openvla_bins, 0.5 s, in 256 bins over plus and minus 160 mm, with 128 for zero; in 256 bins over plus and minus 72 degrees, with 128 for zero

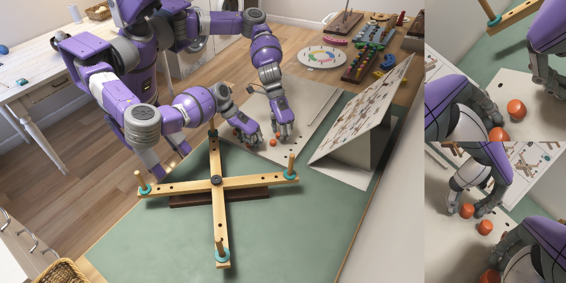R 134 1 977, 11 71 69, 88 26 -40, 38, tips 15 20 124, 24 73 125, 6 73 125, -10 40 66. L 250 -30 995, 10 71 70, -38 -62 68, 38, tips 15 -20 124, 24 -73 125, 6 -73 125, -10 -40 66. Base. Camera 736, -10 -71 -70

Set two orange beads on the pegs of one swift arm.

128 128 128 128 128 128 45 128 138 127 128 121 127 128 120 127 128 128 127 128 128 128 128 128 128 15 128 118 127 128 136 127 128 135 127 128 128 126 128 128 128
